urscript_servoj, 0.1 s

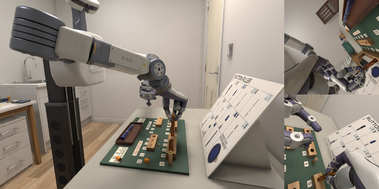R joints 90 58 -107 107 80 -36 8, 546 -197 907, 2 1 -100, 71 70 2, 1, tips 15 36 124, 24 51 124, 5 52 123, -10 42 56, -22 42 51. L joints 79 29 -115 111 96 26 -114, 475 -119 982, 77 -64 0, 64 77 1, 30, tips 15 -24 124, 24 -69 126, 6 -69 125, -10 -40 66, -22 -39 60. Torso joints 695. Base. Camera 570 -825 1121, -22 96 -18, 97 22 -3
servoj([1.5636, 1.0151, -1.8597, 1.8605, 1.3900, -0.6261, 0.1322]) # right
rq_move(252) # right
set_thumb([0.015, 0.036, 0.124]) # right
set_index([0.024, 0.051, 0.124]) # right
set_middle([0.005, 0.052, 0.123]) # right
set_ring([-0.010, 0.042, 0.056]) # right
set_little([-0.022, 0.042, 0.051]) # right
servoj([1.3861, 0.5086, -2.0036, 1.9387, 1.6698, 0.4566, -1.9975]) # left
rq_move(176) # left
set_thumb([0.015, -0.024, 0.124]) # left
set_index([0.024, -0.069, 0.126]) # left
set_middle([0.006, -0.069, 0.125]) # left
set_ring([-0.010, -0.040, 0.066]) # left
set_little([-0.022, -0.039, 0.060]) # left
set_torso([0.695])
set_base([0.000, 0.000, 0.0000])

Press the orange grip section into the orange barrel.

servoj([1.5445, 1.0069, -1.8713, 1.8422, 1.3976, -0.6195, 0.1188]) # right
rq_move(255) # right
set_thumb([0.016, 0.052, 0.118]) # right
set_index([0.022, 0.046, 0.122]) # right
set_middle([0.006, 0.048, 0.122]) # right
set_ring([-0.011, 0.042, 0.056]) # right
set_little([-0.021, 0.041, 0.051]) # right
servoj([1.3880, 0.5053, -2.0029, 1.9302, 1.6619, 0.4540, -1.9818]) # left
rq_move(175) # left
set_index([0.024, -0.070, 0.125]) # left
set_ring([-0.010, -0.040, 0.065]) # left
set_little([-0.021, -0.039, 0.060]) # left
set_torso([0.694])
set_base([0.000, 0.000, 0.0001])
